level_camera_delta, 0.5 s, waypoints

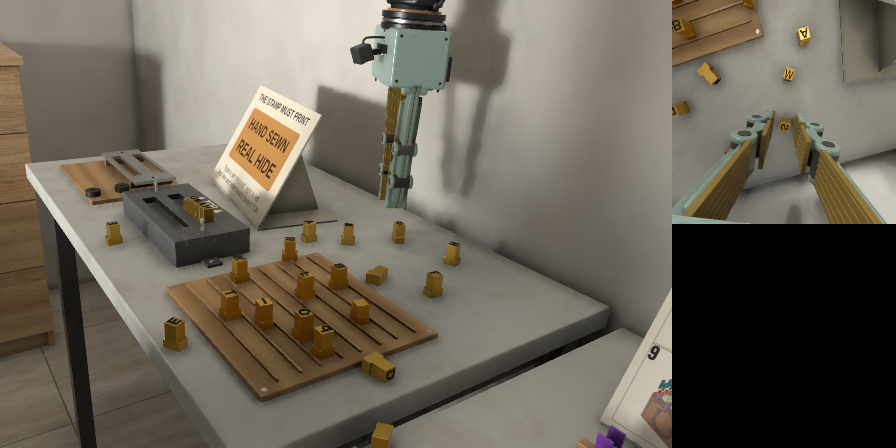R 106 286 895, -2 100 -1, -17 1 99, 28. Camera 369, 2 36 93, 100 -6 0

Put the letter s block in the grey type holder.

R505508504501498497500
